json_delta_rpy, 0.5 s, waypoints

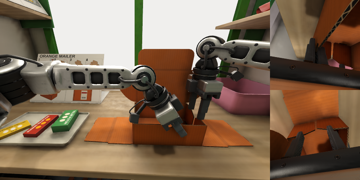R 481 -172 87, 0 0 -100, -100 -9 0, 54. L 404 -104 58, 3 -60 -80, 100 7 -1, 3. Base. Head 6 21. Camera 132 10 291, 93 10 -36, 10 -99 0

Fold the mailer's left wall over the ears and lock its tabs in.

{"right": {"position": {"x": -1.5, "y": -0.3, "z": -10.2}, "rotation": {"roll": -0.3, "pitch": 1.5, "yaw": 0.2}, "grip": 0.48}, "left": {"position": {"x": 1.3, "y": 0.4, "z": 1.4}, "rotation": {"roll": 0.1, "pitch": -0.5, "yaw": 0.0}, "grip": 0.23}, "base": {"forward": -0.1, "left": 0.0, "turn_left": 0.0}}
